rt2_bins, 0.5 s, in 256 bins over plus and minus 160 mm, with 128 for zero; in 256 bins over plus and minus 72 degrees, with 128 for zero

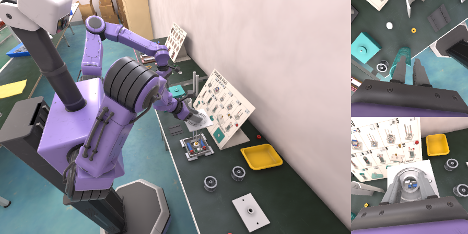R 496 2 249, 73 -2 -68, -3 -100 0, 41. L 440 341 222, 0 0 -100, -78 -62 0, 21. Base. Camera 242 -530 812, 19 70 -69, 94 -33 -7

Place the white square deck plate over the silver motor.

0 128 128 108 128 128 128 171 128 128 128 128 128 128 199 128 128 128
